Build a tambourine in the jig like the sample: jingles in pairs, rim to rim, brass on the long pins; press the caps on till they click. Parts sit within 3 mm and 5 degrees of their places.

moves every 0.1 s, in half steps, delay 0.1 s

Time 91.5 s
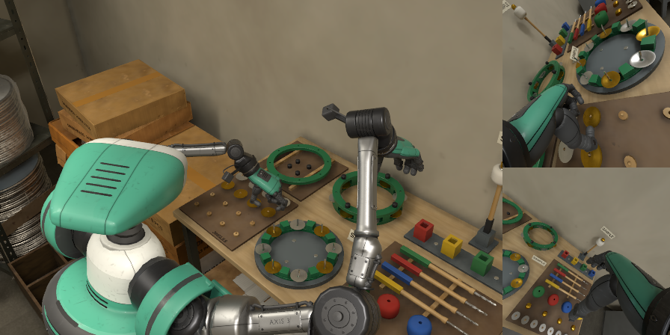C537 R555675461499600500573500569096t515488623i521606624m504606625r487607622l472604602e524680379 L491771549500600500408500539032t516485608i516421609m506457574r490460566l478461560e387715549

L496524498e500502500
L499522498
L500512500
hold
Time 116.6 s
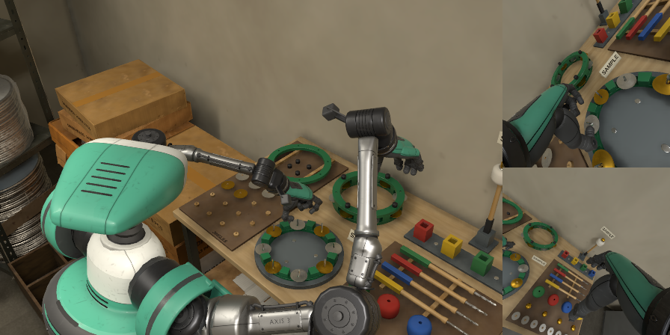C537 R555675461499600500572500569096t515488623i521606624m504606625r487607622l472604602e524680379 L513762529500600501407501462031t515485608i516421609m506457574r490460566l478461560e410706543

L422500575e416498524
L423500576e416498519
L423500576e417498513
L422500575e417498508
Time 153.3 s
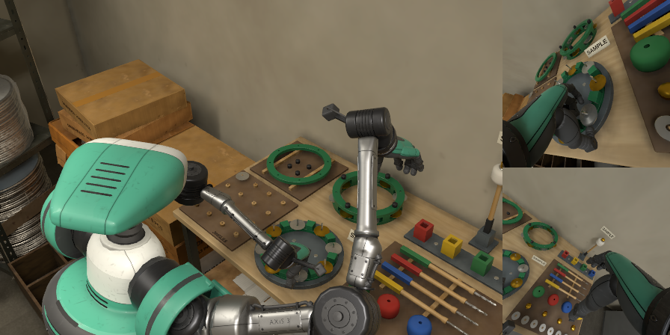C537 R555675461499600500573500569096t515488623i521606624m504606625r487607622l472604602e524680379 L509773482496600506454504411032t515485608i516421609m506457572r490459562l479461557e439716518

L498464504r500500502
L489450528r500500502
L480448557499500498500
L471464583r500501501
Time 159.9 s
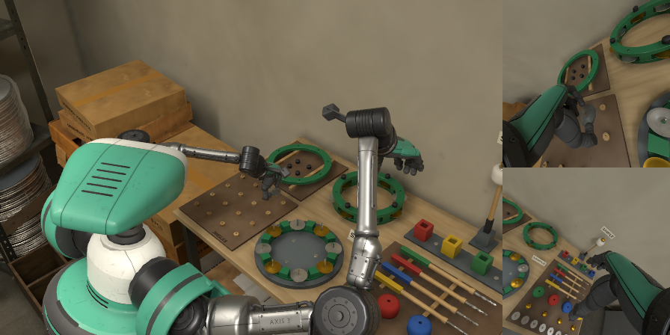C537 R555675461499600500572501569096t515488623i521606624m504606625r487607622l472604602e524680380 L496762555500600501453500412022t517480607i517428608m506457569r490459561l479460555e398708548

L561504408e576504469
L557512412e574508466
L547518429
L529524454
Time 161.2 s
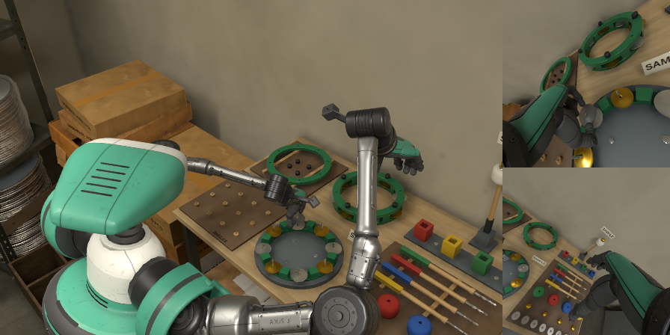C537 R555675461499600500572500569096t515488623i521606624m504606625r487607622l472604602e524680380 L512767532497600503453501412022t517480607i517428608m506457569r490459561l479460555e420711537

L502520499
L500524500
L498522501
hold
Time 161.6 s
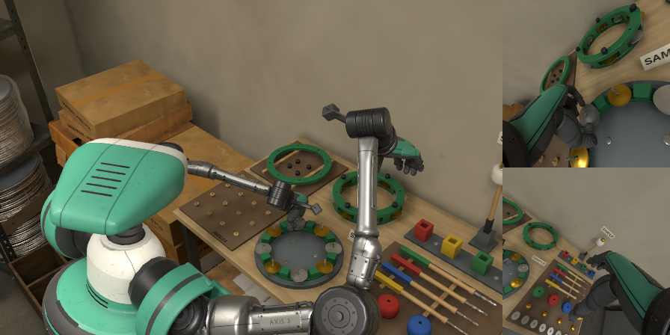C537 R555675461499600500572500569096t515488623i521606624m504606625r487607622l472604602e524680380 L512771532495600505453503412022t517480607i517428608m506457569r490459561l479460555e422713536

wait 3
Li500502499
Lt500499500i500501500
Lt500501500i500499500
Lt500502500
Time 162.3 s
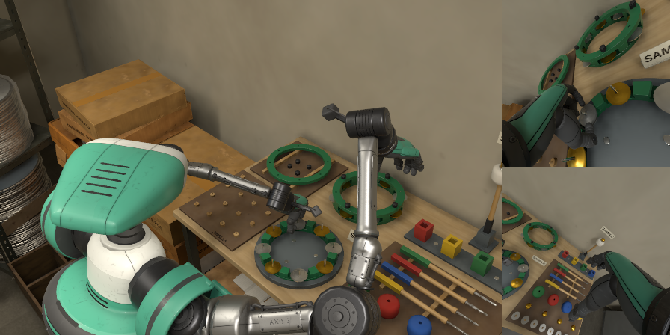C537 R555675461499600500572500569096t515488623i521606624m504606625r487607622l472604602e524680380 L512773532496600505453503412022t517480607i517428608m506457569r490459561l479460555e421714536

Lt499503500i500497500
Lt499503500i499496500
Lt499505502i499493501m500500501r500500501l500500501
Li499495501m500500503r500500502l500501502
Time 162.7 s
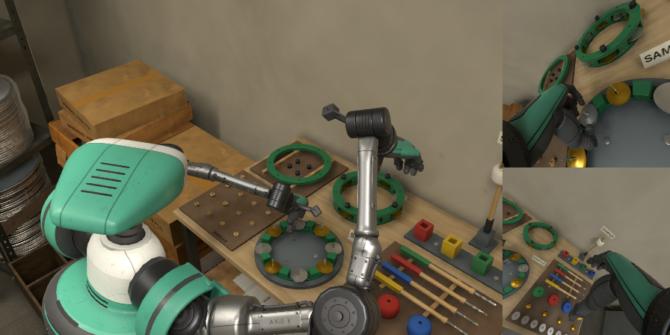C537 R555675461499600500573500569096t515488623i521606624m504606625r487607622l472604602e524680380 L512773532496600505453503412028t516483607i517424608m506457569r490459561l479460555e421714536

Lt500502501m500500504l500501503
Lm500500504r500500502
L499498498r499500502l500500502
L500486500
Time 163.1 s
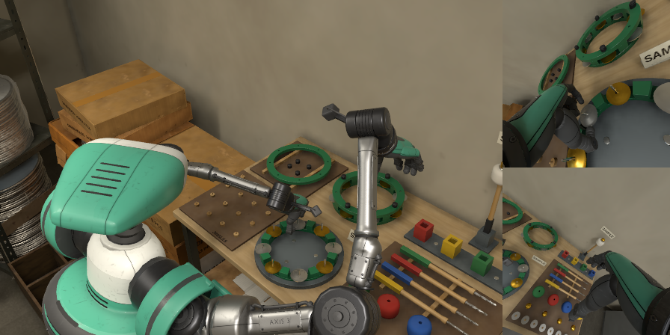C537 R555675461499600500572500569096t515488623i521606624m504606625r487607622l472604602e524680380 L512773532496600505453503412033t516486608i516420609m506457572r491459563l478461558e421714536

L500472500m500500501r500500502
L500456500e500474503
L499448498r500501501
L499450498
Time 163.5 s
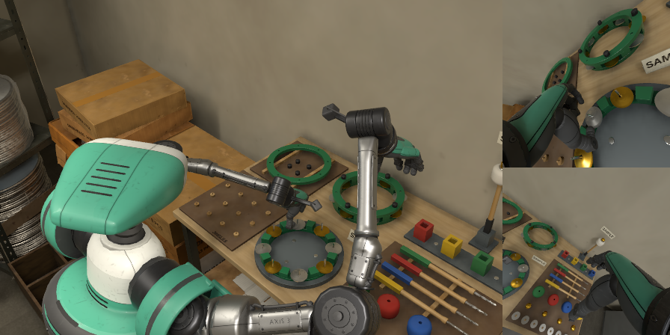C537 R555675461499600500572500569096t515488623i521606624m504606625r487607622l472604602e524680380 L512766532496600505453503412032t516486608i516420609m506457574r490459566l478461559e421711537

L500464500
L502480499
hold
hold
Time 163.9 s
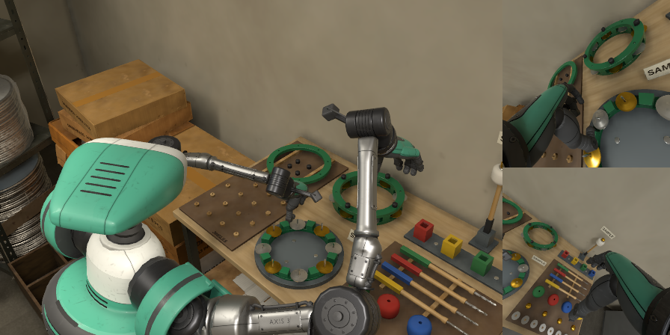C537 R555675461499600500572501569096t515488623i521606624m504606625r487607622l472604602e524680379 L512760532496600505453503412032t516486608i516420609m506457574r490460566l478461559e421708537

hold
Lt500500501i500499502m500500501
Lt501504507i500494509m499499511
Lt502512514i502484515m498487534
Lt500521513i505480512m499456547
Lt497521507i507483505m501442537
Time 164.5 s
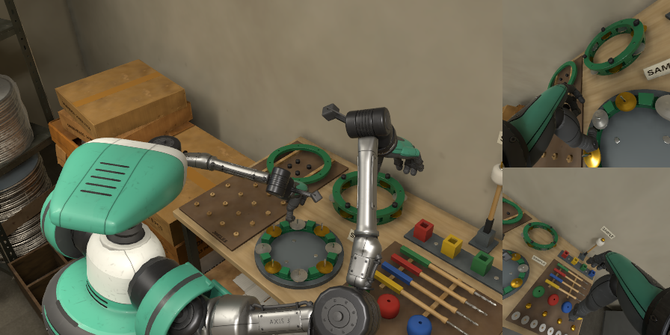C537 R555675461499600500573500569096t515488623i521606624m504606625r487607622l472604602e524680379 L512760532496600505453503412037t517488613i516416616m506457581r490460566l478461559e421708537

Lt499513502i506492501m502452516
Lt499505500i503497500m501475502
Lt500502500
hold
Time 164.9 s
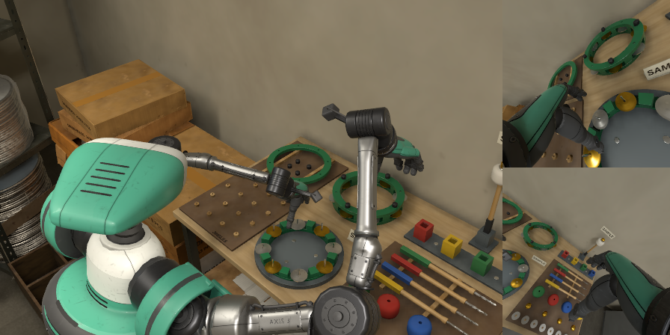C537 R555675461499600500572500569096t515488623i521606624m504606625r487607622l472604602e524680379 L512760532496600505453503412096t516511623i523395625m506397626r490460566l478461559e421708537

L498496507t500494501i500507501m500506500
L496488520500502500500t500488501i501512500m500511499
L491482542499506498500t500484501m500511500
L485484568499510498500t500487500m500511499
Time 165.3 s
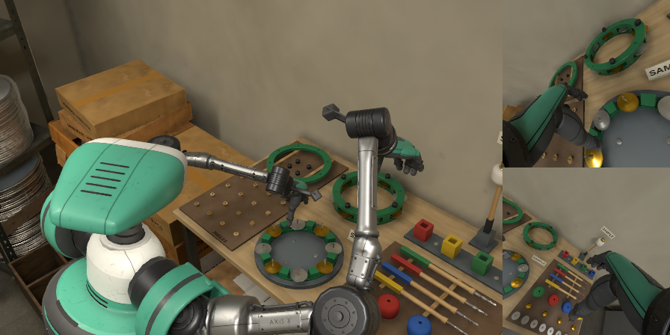C537 R555675461499600500572500569096t515488623i521606624m504606625r487607622l472604602e524680379 L512759534495600505453503412089t515506624i523403627m506400626r490460566l478461559e420707538

L478492592497514500500t500488500i500506499m500512500e449492530
L476498604497518500500t500487500i500511500m500512500e444494530
L476500610497520497500t500494500i500513500m500512500e444500527
L477498609497520497500t500496500i500506500m500505500e449502520
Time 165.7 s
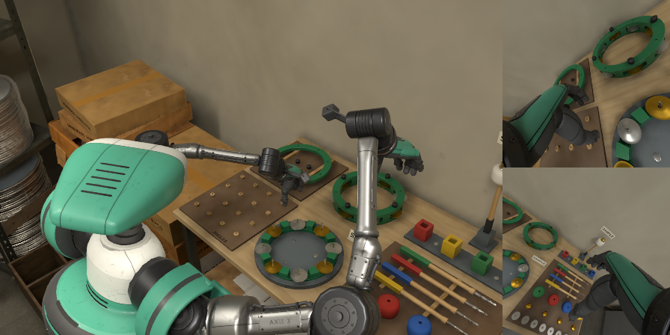C537 R555675461499600500573500569096t515488623i521606624m504606625r487607622l472604602e524680380 L509757548496600504446501416064t515491624i524412625m506413625r490460566l478461559e411706543

L474500609497518497500t500498500i500505500m500505500
L476502607497518497500t500497500
L476508604496518498500
L479514599499516498500t500487498i499507499m500507498r500500498l501500499
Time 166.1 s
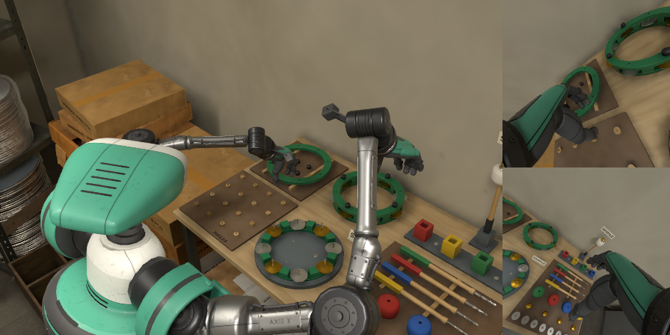C537 R555675461499600500573500569096t515488623i521606624m504606625r487607622l472604602e524680379 L504757573499600502434500425047t515484624i524423625m506423625r490460566l478461559e402707546

L481520579499514498500t500498500i500501500m500501500r501500500l501500500
L487528550t500502500m500499500r500500501
L494522524502504499500r500500501
L500512506502502499500
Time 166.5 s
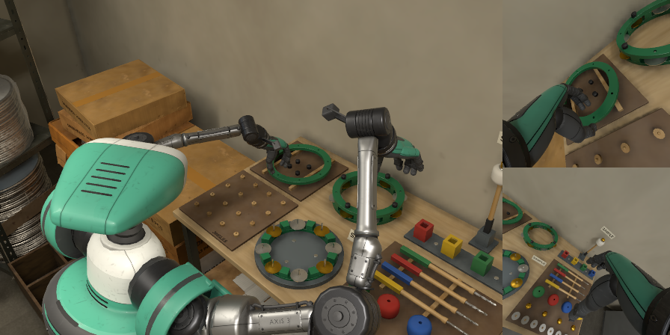C537 R555675461499600500573500569096t515488623i521606624m504606625r487607622l472604602e524680379 L500761590499600500427500432039t515480624i524425625m506425625r490460566l479461559e401710546

Li500499500
L499498498500500500500
L499498498
L500506500
L501518502
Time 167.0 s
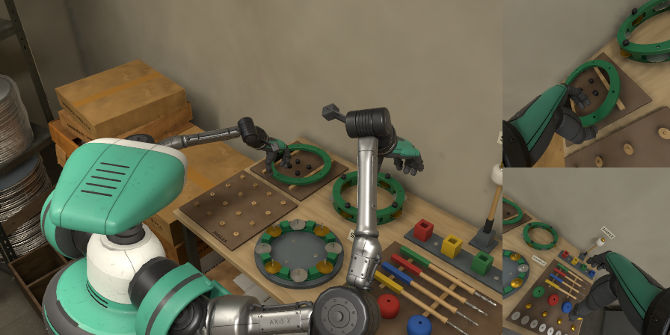C537 R555675461499600500573500569096t515488623i521606624m504606625r487607622l472604602e524680380 L500763591500600501426500433044t515483624i524424625m506424625r490460566l479461559e401711546

L500530500e504506499
L500534500
L500526500
hold
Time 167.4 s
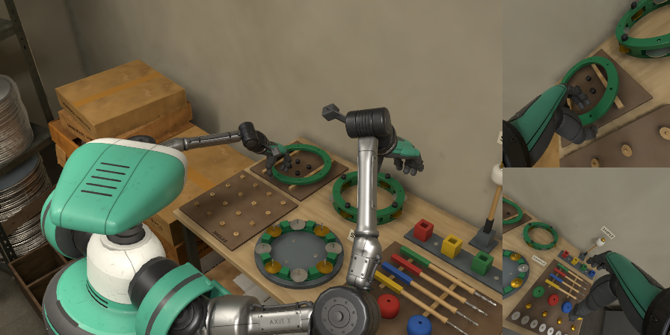C537 R555675461499600500572501569096t515488623i521606624m504606625r487607622l472604602e524680380 L500768591500600501426500433044t515483624i524424625m506424625r490460566l479461559e402712546

hold
hold
hold
Lt500497500i500502500m500502500
Lt500492500i500508500m500508500
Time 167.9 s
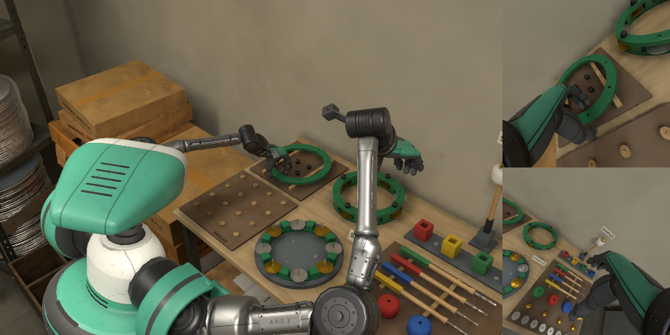C537 R555675461499600500572500569096t515488623i521606624m504606625r487607622l472604602e524680380 L500770591500600500426500433044t515483624i524424625m506424625r490460566l479461559e402713546

Lt500488500i500512500m500511500
Lt500489500i500512500m500511500
Lt500499500i500501500m501500500
Lt501491497i499503498m500504498r500500499
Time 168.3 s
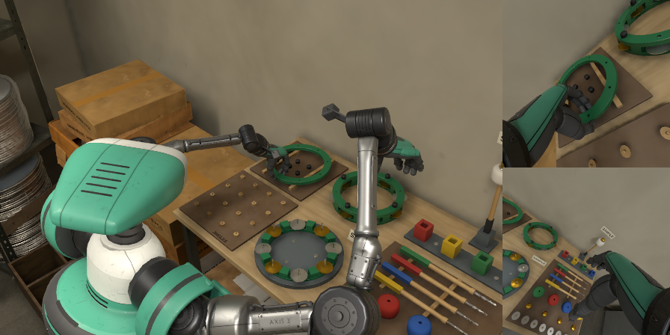C537 R555675461499600500572500569096t515488623i521606624m504606625r487607622l472604602e524680380 L500770591500600501426500433023t515472624i524434625m506434625r490460566l479461559e402713546

Lt502476491i498510496m500510495r500500497l500500498
Lt504465485i498517494m499517493
Lm499517493r500500497l500500497
Li498518494m499518492r500500497
Lt504467485r500500497l501499498
